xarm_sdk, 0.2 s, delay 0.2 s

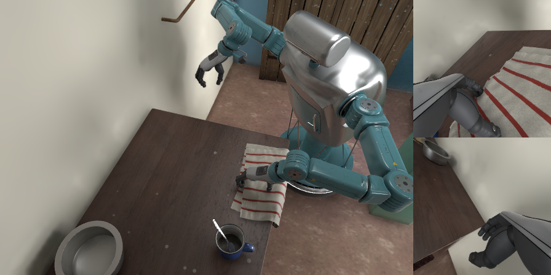R 578 -151 173, 1 0 -100, 94 -34 1, 40, tips 15 19 124, 21 74 125, 4 74 125. L 605 248 15, 0 0 -100, -74 67 0, 79, tips 15 0 125, 21 -94 125, 4 -95 125. Camera 925 627 903, -23 -58 -78, -90 43 -5
right.set_servo_cartesian([577.7, -150.6, 173.0, 179.7, -0.3, 70.4])
right.set_gripper_position(354)
right.move_thumb(14.9, 19.4, 124.4)
right.move_index(21.0, 74.3, 125.0)
right.move_middle(4.0, 74.3, 125.3)
left.set_servo_cartesian([605.5, 247.8, 14.6, 180.0, 0.2, -131.8])
left.set_gripper_position(703)
left.move_thumb(14.6, 0.2, 124.5)
left.move_index(21.0, -94.0, 125.3)
left.move_middle(4.0, -94.5, 124.5)

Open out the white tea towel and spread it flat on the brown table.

right.set_servo_cartesian([577.9, -150.6, 173.0, 179.7, -0.2, 70.4])
right.set_gripper_position(353)
right.move_thumb(15.1, 18.9, 124.4)
right.move_index(21.0, 74.4, 125.0)
right.move_middle(4.1, 74.4, 125.2)
left.set_servo_cartesian([567.9, 278.4, 10.7, 179.4, -0.3, -133.1])
left.set_gripper_position(702)
left.move_thumb(14.9, 0.6, 124.5)
left.move_index(20.9, -94.4, 125.4)
left.move_middle(4.1, -92.7, 124.9)
